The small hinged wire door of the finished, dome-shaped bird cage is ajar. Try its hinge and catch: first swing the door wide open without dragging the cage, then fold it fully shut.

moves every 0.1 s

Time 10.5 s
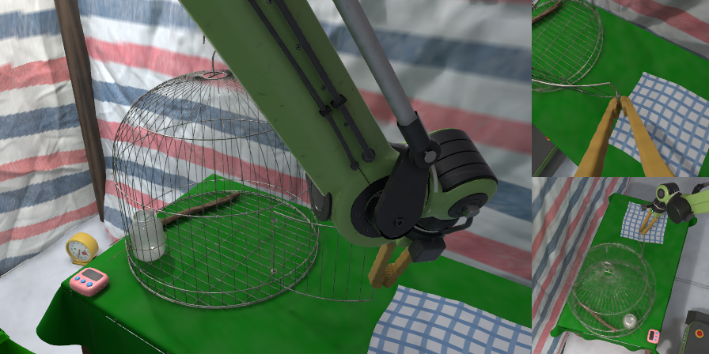C530 R544626389491591540598501519000e462467334

R508500527500481499500
R506500528501481500500
R503500528501481500500
R501500528500481499500
R499500528500481499500
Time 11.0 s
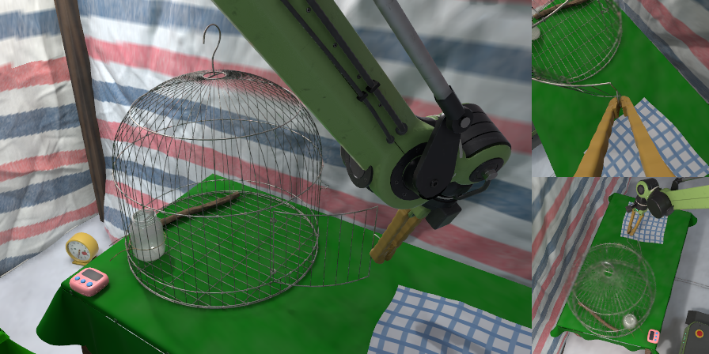C530 R547626406477592533583500556000e465476342

R497500528501481500500
R495500528501481500500
R493500528500482500500
R491500528500482500500
R489500527500481500500
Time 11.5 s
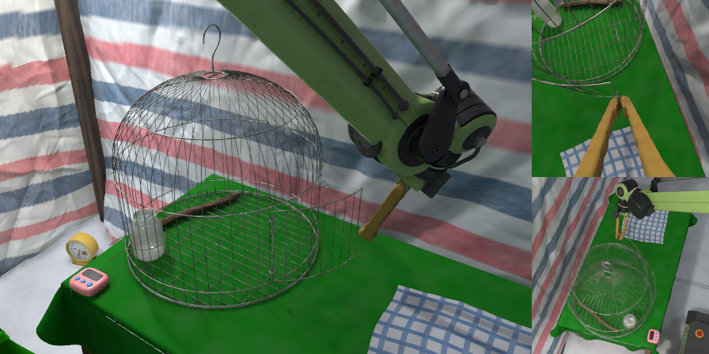C530 R544626419467591525562501579000e465484353

R487500526501481500500
R486500524501481500500
R485500522500482500500
R484499520500483500500
R485499517500485500500
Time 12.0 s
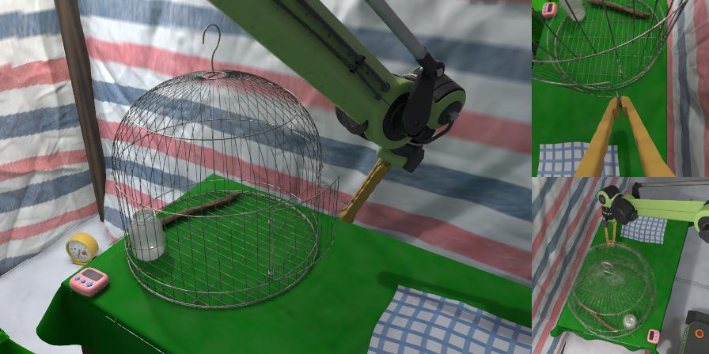C530 R536626433460591511529501596000e463489363

R487499513500488500500
R489499510500491500500
R491499508501492500500
R494499505501495500500
R497499502500497500500
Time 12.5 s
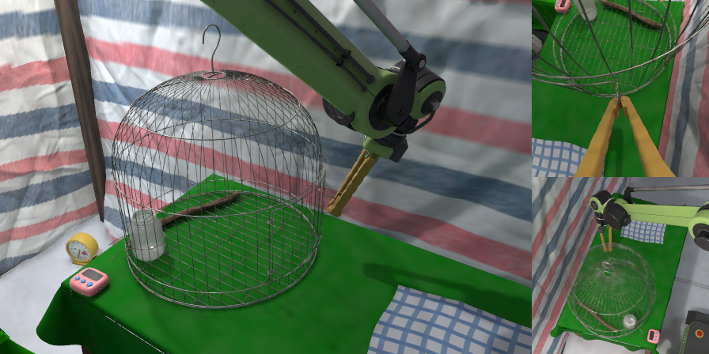C530 R531626438459591506515500599000e460490367

R498499501
hold
hold
hold
R500499499500500500524
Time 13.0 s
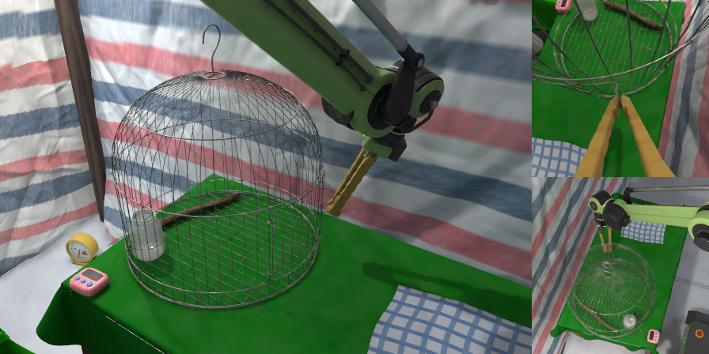C530 R531626438459591505514501599000e460491368

hold
hold
hold
hold
hold
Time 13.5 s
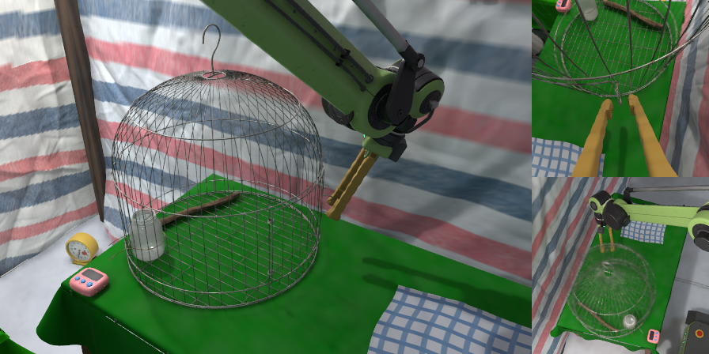C530 R531626438459591505514501599030e460491368

R502495499
R506488499
R513478498
R522468496
R530464495
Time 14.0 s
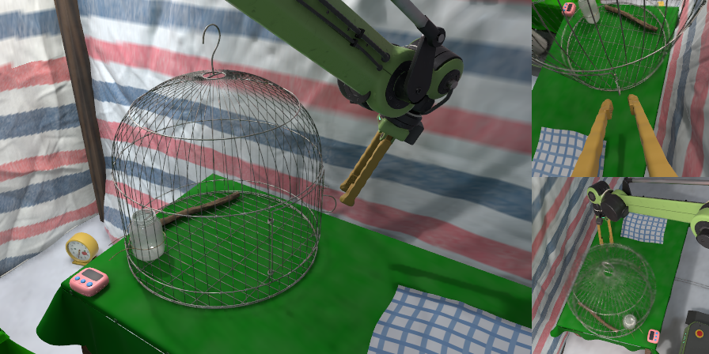C530 R537618437459591505514501599030e461489366

R535465494
R531472495
R521481496
R511489498
R505495499
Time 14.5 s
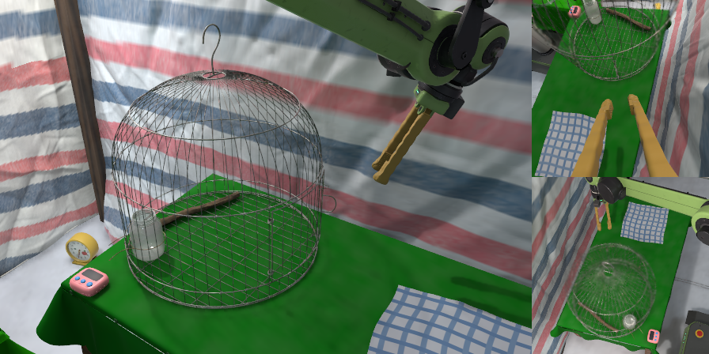C530 R550605435459591505514501599030e464493363

hold
hold
hold
hold
hold
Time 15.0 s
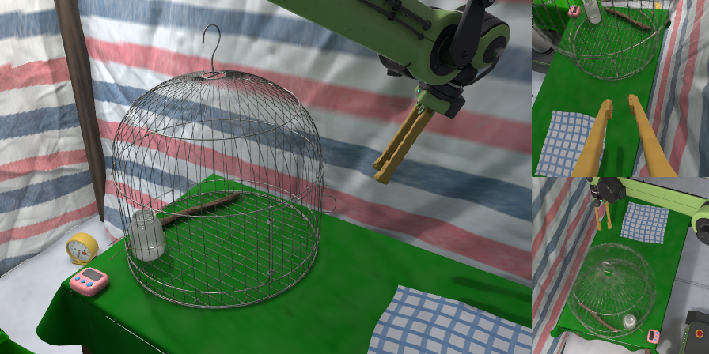C530 R551605436459591505514501599030e464493363

hold
hold
hold
hold
hold
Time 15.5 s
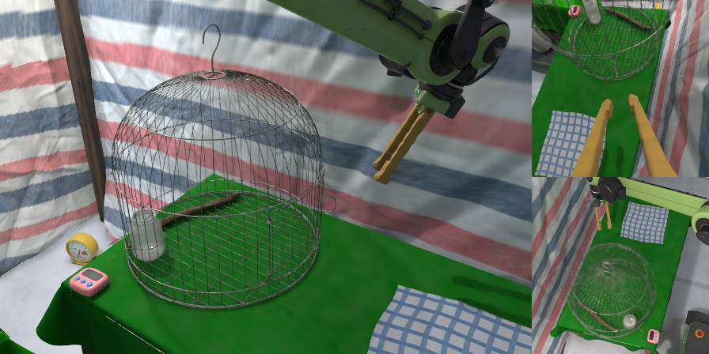C530 R551605436459591505514501599030e464493363

hold
hold
hold
hold
hold
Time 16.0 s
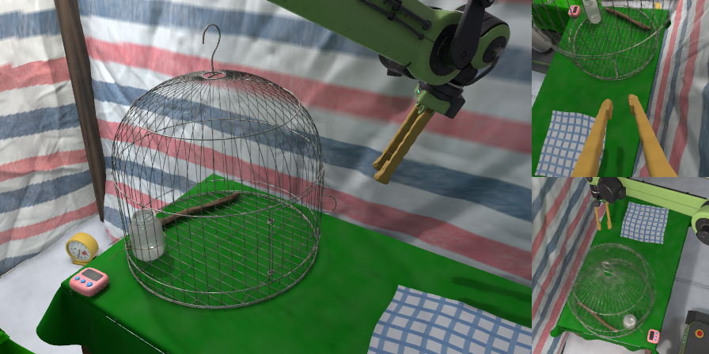C530 R551605436459591505514501599030e464493363

done
